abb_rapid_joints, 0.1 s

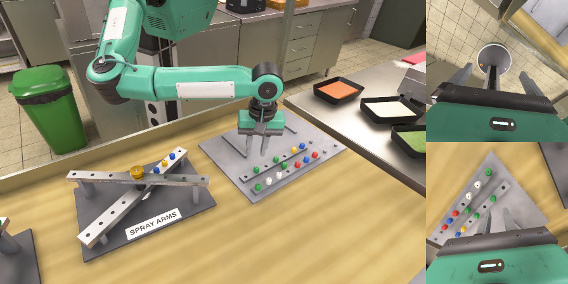R joints 58 52 -56 86 -110 95 -94, 636 -401 79, 0 0 -100, -85 -53 0, 28. L joints 111 24 -81 123 -65 94 -79, 371 26 353, 1 0 -100, 0 -100 0, 110. Torso joints 712. Base. Camera 823 -899 549, -42 64 -65, 83 56 1
T_ROB_R: MoveAbsJ [57.5,51.9,-56.3,86.3,-109.9,95.1,-94.5], vmax, fine, tool0;
T_ROB_R: g_MoveTo 28.0;
T_ROB_L: MoveAbsJ [110.8,23.8,-80.7,122.6,-65.0,93.9,-78.7], vmax, fine, tool0;
T_ROB_L: g_MoveTo 110.0;
Set_torso [711.9];
Set_base [0.0,0.0,0.0];

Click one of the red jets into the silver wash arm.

T_ROB_R: MoveAbsJ [60.7,45.0,-57.9,78.6,-112.2,95.1,-95.5], vmax, fine, tool0;
Set_base [0.2,0.0,0.0];
